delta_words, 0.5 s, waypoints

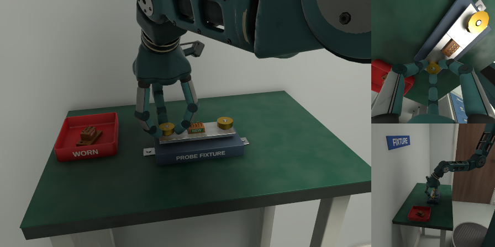R -45 269 486, 0 100 0, 30 0 -95, 27, tips 0 -22 153, 19 11 153, -18 10 153. Base. Camera 326, -2 48 88, 100 4 0

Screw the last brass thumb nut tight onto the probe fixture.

R away 1 ccw 4 close 19t500526486i467481477m533481476 B500500500
